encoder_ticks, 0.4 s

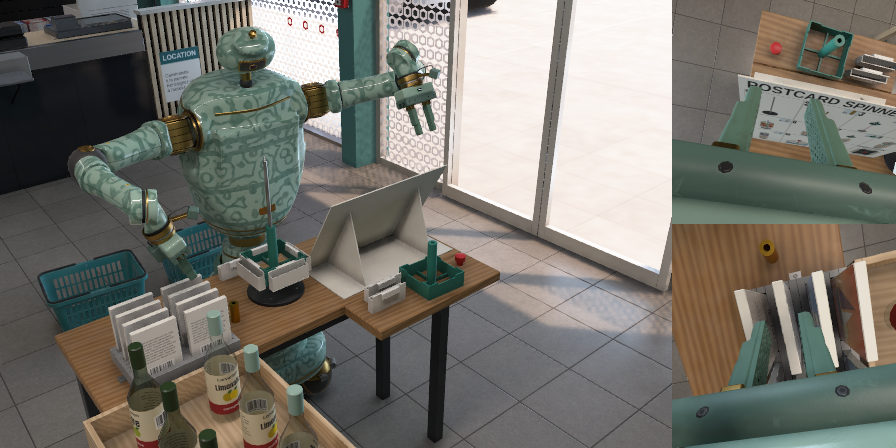R joints 115 70 -108 81 -94 100 -113, 506 -428 962, 0 37 -93, 100 0 0, 27. L joints 114 63 -71 110 -136 121 4, 521 320 1141, 46 0 -89, 0 -100 0, 40. Torso joints 265. Base. Camera 1816 -949 1772, -72 52 -46, 60 80 -3
3361,2846,819,2967,984,3189,759,27,3343,2761,1241,3304,502,3428,2099,40,265,0,0,2048

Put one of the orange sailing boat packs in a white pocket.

3346,2841,817,2963,983,3175,758,27,3343,2760,1240,3304,501,3429,2098,40,265,0,0,2048
